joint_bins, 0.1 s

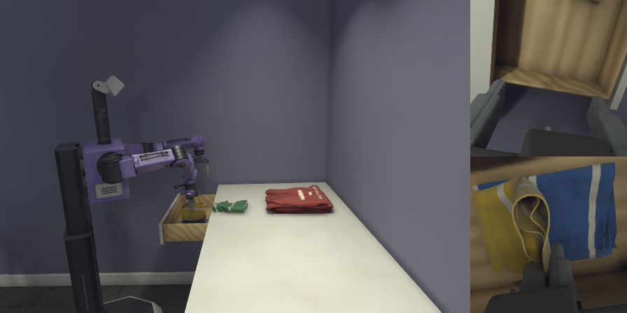R joints 96 -7 55 72 -52 -68 115, 475 84 789, 1 2 -100, -41 -91 -2, 8. L joints 77 45 110 70 -57 -119 -50, 602 310 932, -3 -8 -100, -91 41 0, 89. Torso joints 735. Base. Camera 59 -1595 1456, 38 90 -21, 92 -39 -3

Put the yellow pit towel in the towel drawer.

127 130 126 132 124 132 128 15 128 128 128 128 128 128 128 241 128 128 128 128
